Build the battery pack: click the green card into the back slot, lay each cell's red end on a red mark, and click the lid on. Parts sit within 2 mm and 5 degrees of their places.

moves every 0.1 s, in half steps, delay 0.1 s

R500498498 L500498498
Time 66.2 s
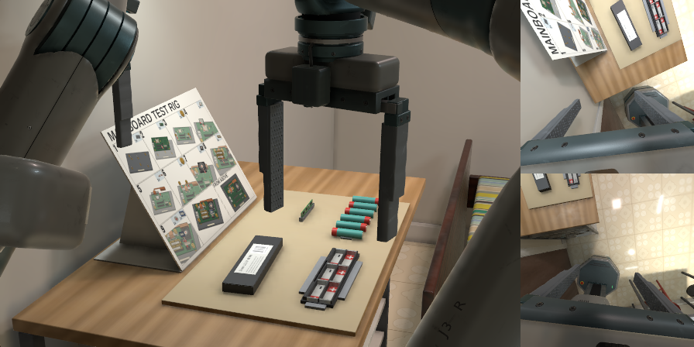C518 R517572423500600500579500439128e555523349 L433577525500600500579500439128e450526444

B502497502
B507489508
B515477515
B522466522
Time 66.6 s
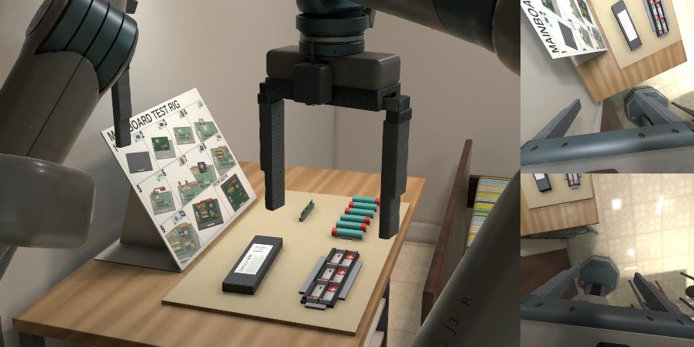C518 R518571424500600500580500440128e557523350 L433577525500600499580499440128e452526444

B527457527
B531451532
R498498496 B534448535
B535448535
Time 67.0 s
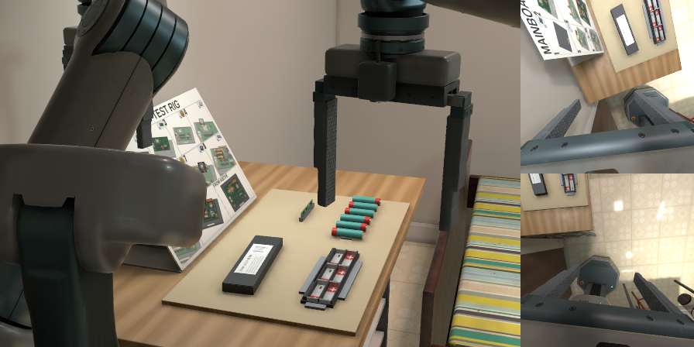C518 R535572429500600500585500447128e577523358 L441577522500600500585500447128e464526443

B534450533
B531454531
B526461527
B520469521
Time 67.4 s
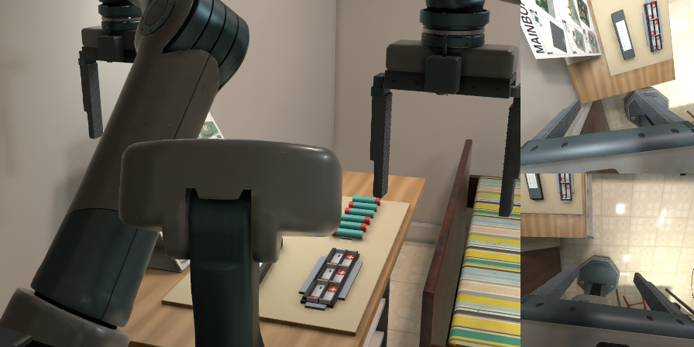C518 R551572437500600500590500456128e601523371 L449577521500600499590500456128e480526444

B513480513
B505491506
B501496504
L492500497 B502494508
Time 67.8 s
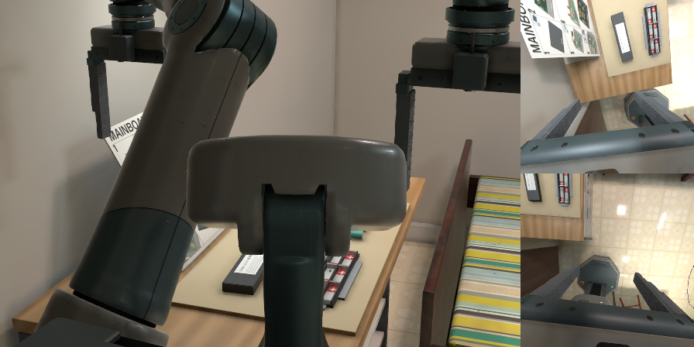C518 R557572439499600500591500459128e611523377 L452576520500600500591500459128e487526444

B506487515
B509480522
B512474529
B515469535
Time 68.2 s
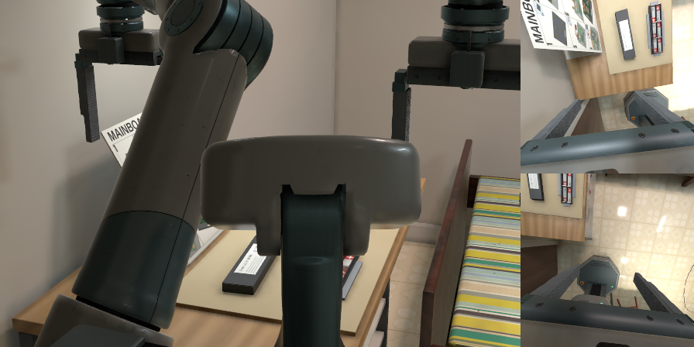C518 R558572442500600500593500464128e615523381 L449577517500600499593500464128e488526444

B517465541
B519461547
B521456552
B524452556
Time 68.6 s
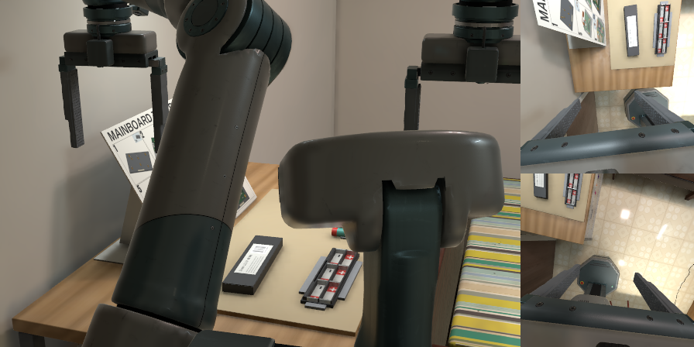C518 R562572450500600500597500476128e626523396 L445577510500600500597500476128e493526443

B526448561
B528445565
B530442569
B531439572
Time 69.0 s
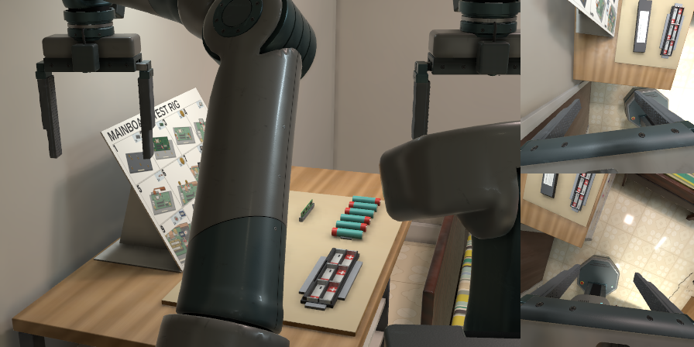C518 R567572462500600500600500494128e639523420 L441577500500600500600500494128e500526442

B532437575
B533436577
B534435578
B534434578
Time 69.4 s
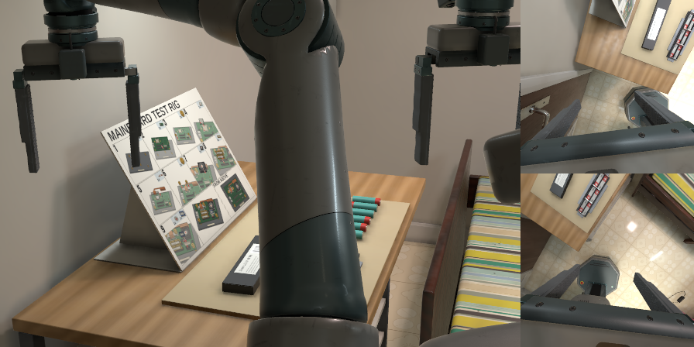C518 R570572477500600500599500517128e649523452 L438576486500600500599500517128e508526443

B535434578
B534434578
B534435577
B533437576
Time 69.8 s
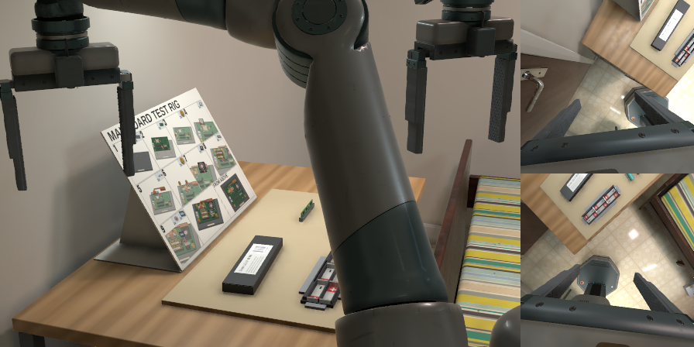C518 R569572494500600500592500539128e652523488 L439577472500600500592500539128e517526446

B532439574
B530441571
B529443567
B527446563
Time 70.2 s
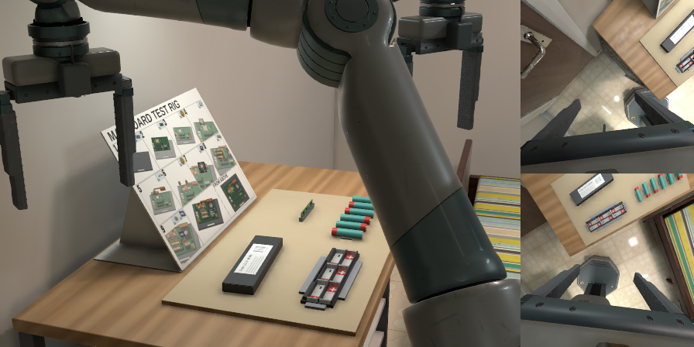C518 R564572510500600500580500560128e644523528 L443577457500600500580500560128e526526452

B525450559
B523454555
B520458550
B518462544
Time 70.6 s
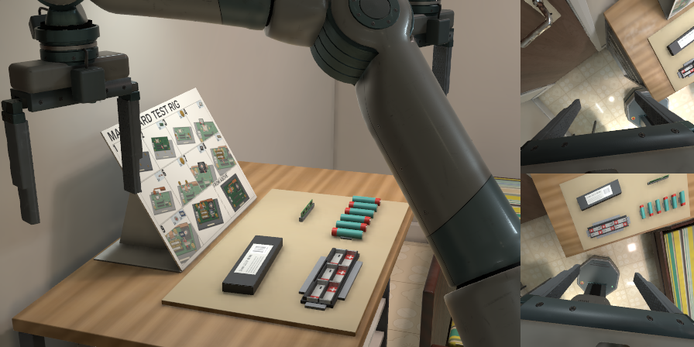C518 R558572520500600500570500571128e637523546 L447576449500600500570500571128e529526456

B515467538
B513473532
B510478526
B508484519
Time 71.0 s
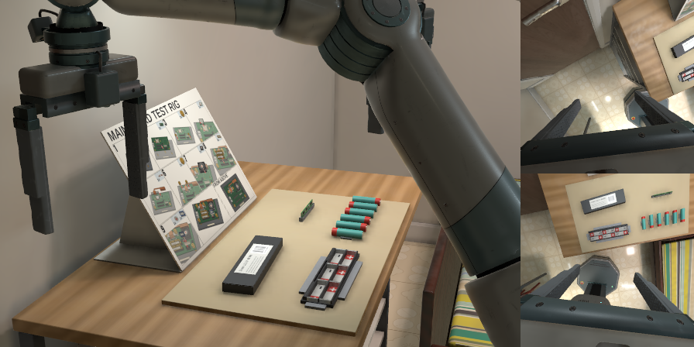C518 R554572526500600500562500579128e629523562 L451576443500600500562500579128e532526459

B505489512
B502495506
hold
hold
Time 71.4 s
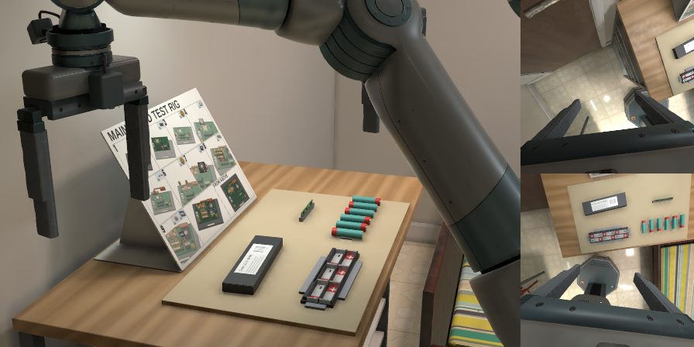C518 R553572527500600500559500580128e625523567 L452577442500600500559500580128e533526461

hold
hold
hold
hold
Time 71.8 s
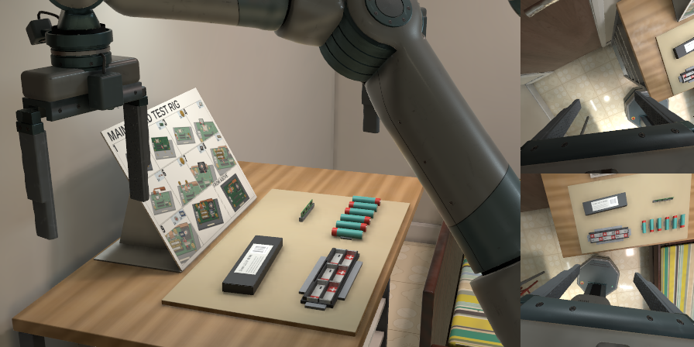C518 R552572527500600500559500580128e625523567 L452577441500600500559500580128e533526460

hold
R499504512500504500460
R494512529500512500460
R485524559500524500460
R477538586500534500460e501524534
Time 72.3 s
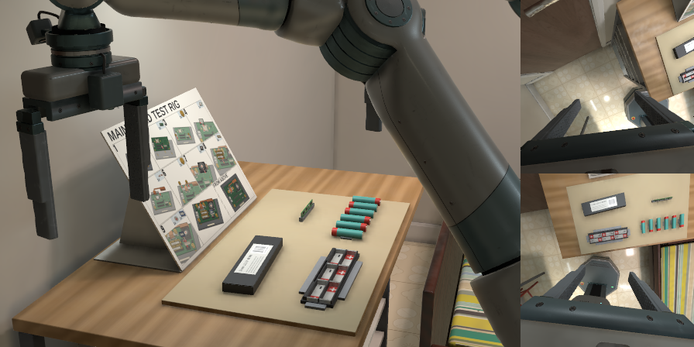C518 R552573529500600500561500579088e625523568 L452577441500600500559500580128e533526460

R471554605500542500468e501530540
R469568613500544500500e500536544
R469576613502546500500e498540546
R469580613502544502500e494542545
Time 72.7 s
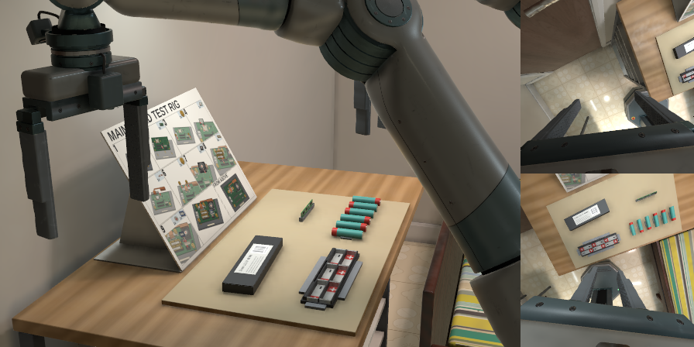C518 R547581545501600499577500564046e626528574 L452577441500600500559500580128e533526460

R469580613502544502500e491542541
R469580613502544502500e487542539
R469580613502546500500e483544538
R470580615502546500500e479546536
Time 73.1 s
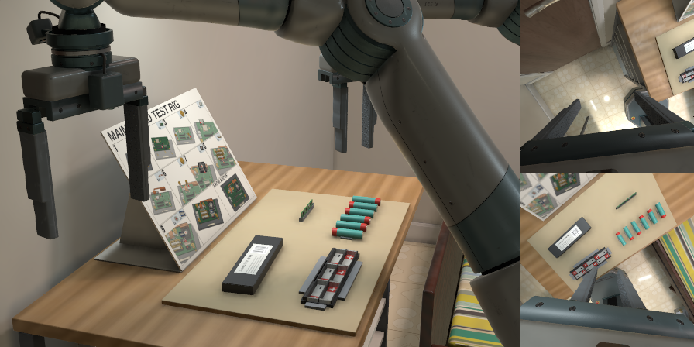C518 R542594564500600500591500542046e625535582 L452577441500600500559500580128e533526460

R469582613502546500500e475548532
R469580613502544502500e472548530
R467580613502544502500
R467580613502544502500e465570537
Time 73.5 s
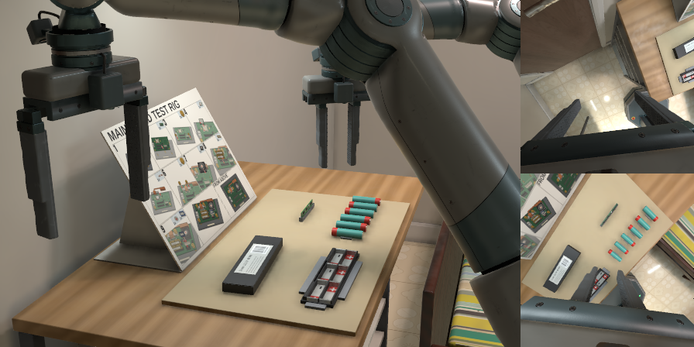C518 R537609583501600500599499516046e621542587 L452577441500600500559500580128e533526460

R467580613502546502500e461576535
R469582613502546502500e456574530
R469580613502546502500e452570522
R469576607502542502500e450578522
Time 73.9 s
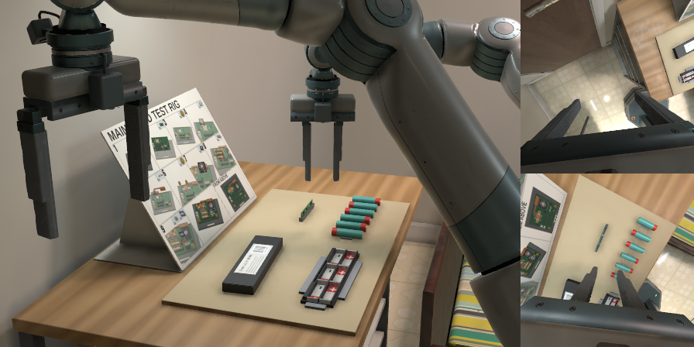C518 R530624605500600500599500486046e614556594 L452577442500600500559500580128e533526460

R475560586502534500500e455574518
R483544562502524500500e465556511
R491522533502514502500e478530504
hold
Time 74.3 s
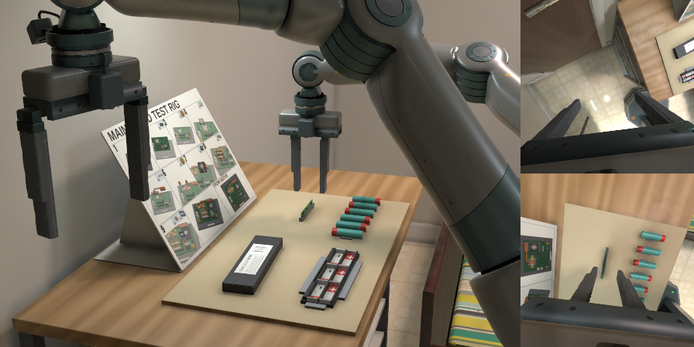C518 R527634619501600500595499469046e609565596 L452577442500600500559500580128e533526460

hold
R502496498500500500500
R502498498
hold
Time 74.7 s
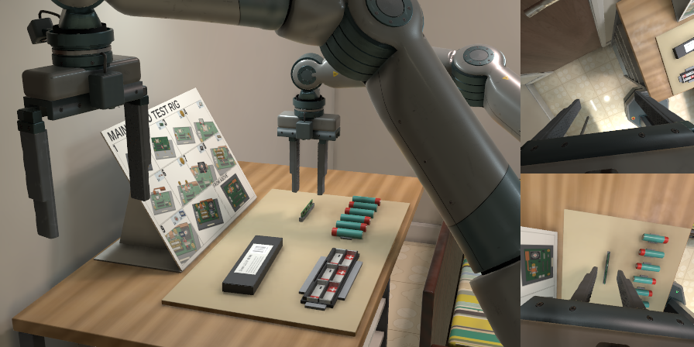C518 R526635621500600500594500466046e608566597 L452576441500600500559500580128e533526460

hold
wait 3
R502496498
R502494496
hold
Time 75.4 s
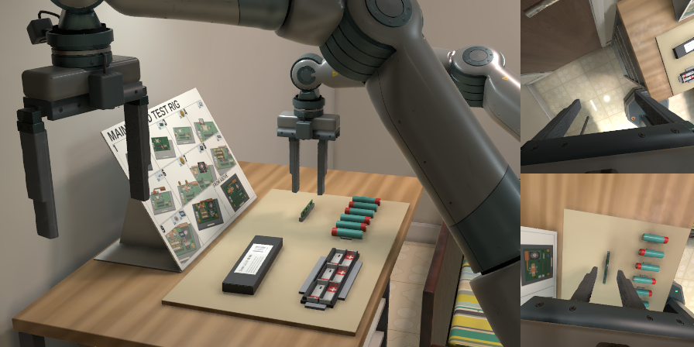C518 R526635621500600500594500466046e608566596 L452577441500600500559500580128e533526460

hold
R502498498
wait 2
R502506498500500500477
R500514496
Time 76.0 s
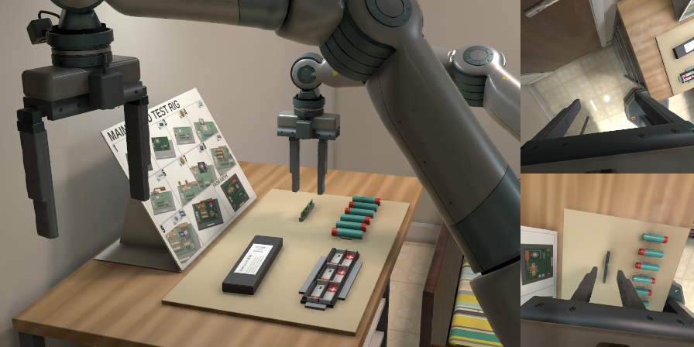C518 R526635620500600500594500466046e608566596 L452577441500600500559500580128e533526460

R500528496
R500536496
R500538498
R500534498
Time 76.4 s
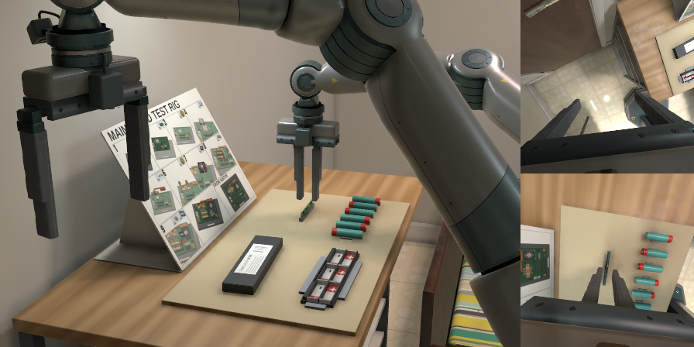C518 R526640620500600500594500466023e608567597 L452577441500600500559500580128e533526460

R502524498
R502516498
hold
hold
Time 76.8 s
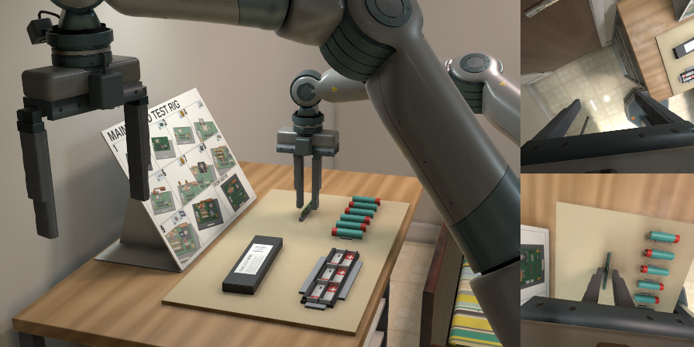C518 R526644620500600500594500466023e608570598 L452577441500600500559500580128e533526460

hold
R502498498500500502477
hold
hold
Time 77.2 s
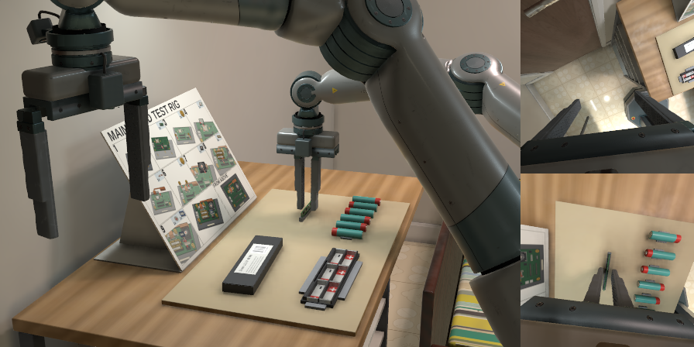C518 R526644620500600500594500466005e608570598 L452577441500600500559500580128e533526460

hold
hold
R502498498
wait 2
R502482498
R502466498
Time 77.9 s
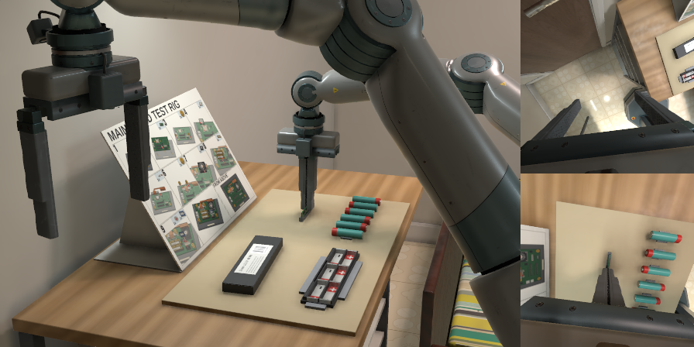C518 R526644620499600500594501466002e609570599 L452577441500600500559500580128e533526460

R502454498
R502456496
R503466484
R501476464502500498500
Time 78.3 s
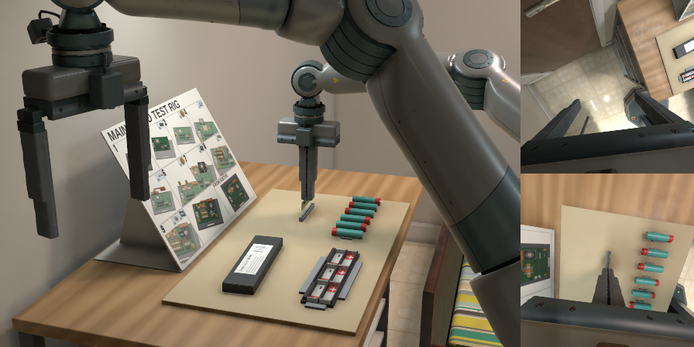C518 R526638620499600500594501466002e609568598 L452576441500600500559500580128e533526460

R502486428e501472488
R503492395e505462484
R503496371502500500500e504460482
R506498363
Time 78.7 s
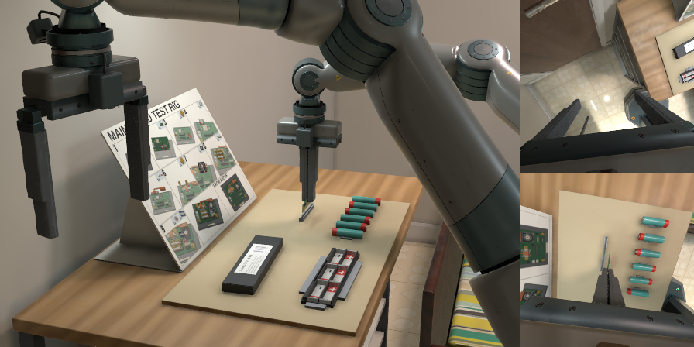C518 R526636608500600501594500466002e610563596 L452577441500600500559500580128e533526460

R504498361502500498500
R504498361
R504500361502500498500
R504502361e473466462
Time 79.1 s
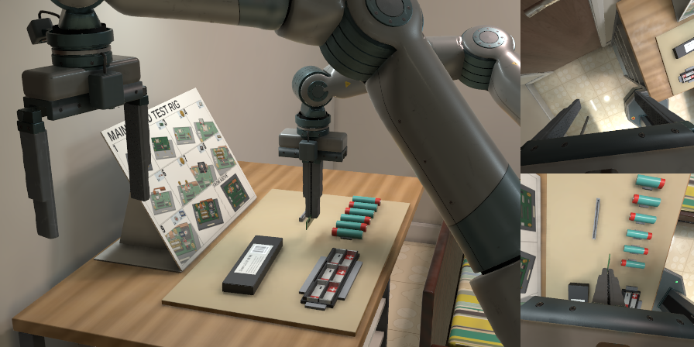C518 R526636584501600503594500466002e610556592 L452577441500600500559500580128e533526460

R504506361502500500500
R504508361
R504512363
R505512367502500498500
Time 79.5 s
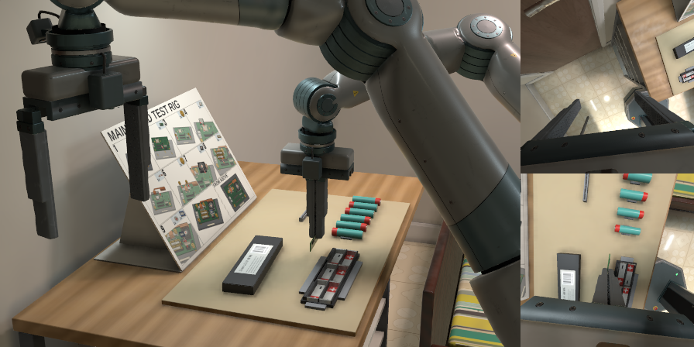C518 R526637561501600505594501466002e605550585 L452577441500600500559500580128e533526460

R505510393e458482453
R504506423e469486463
R502502458
R502502482
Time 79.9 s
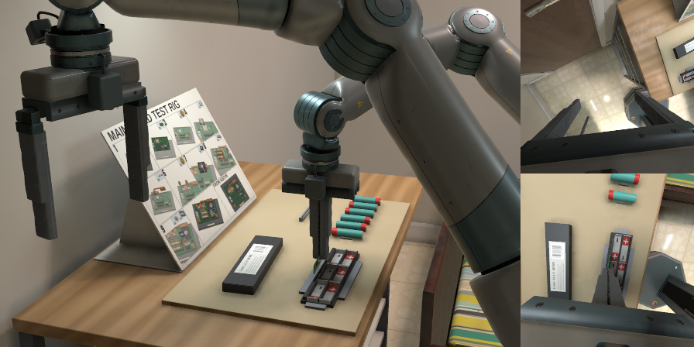C518 R527639544502600506594500466002e598546577 L452577441500600500559500580128e533526460

hold
hold
hold
hold
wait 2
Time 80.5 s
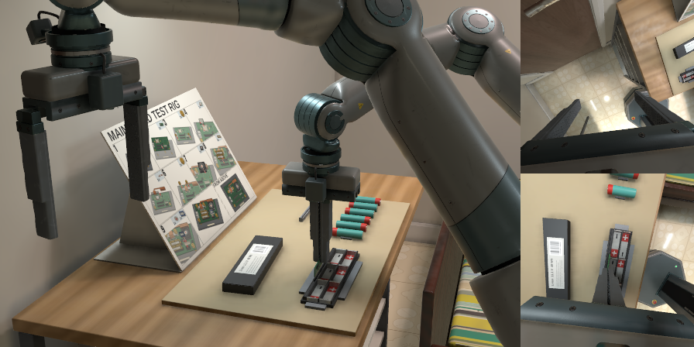C518 R527639543502600505594500466002e597546576 L452577441500600500559500580128e533526460

hold
R502498502
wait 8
R502504500
R502510500
R502512500
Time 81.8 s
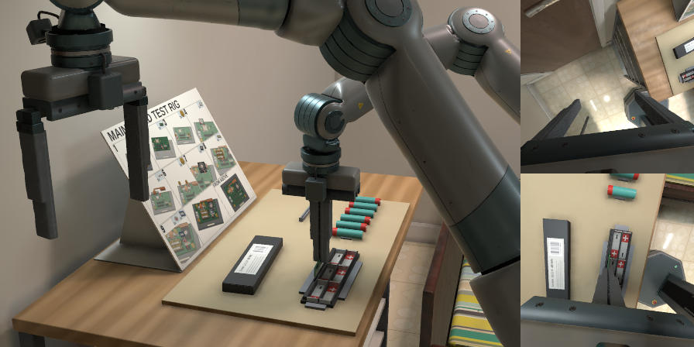C518 R527639543502600505594500466002e597546576 L452577441500600500559500580128e533526460

R502510498
R502508496
R501506494
R502506496496500502500
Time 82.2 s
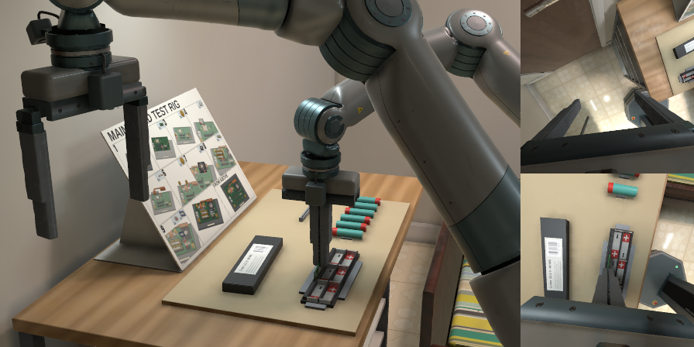C518 R527642543502600506594500466002e597547577 L452577441500600500559500580128e533526460

R502504498492500505500
R502506502490500505500
R502506502490500503500
hold
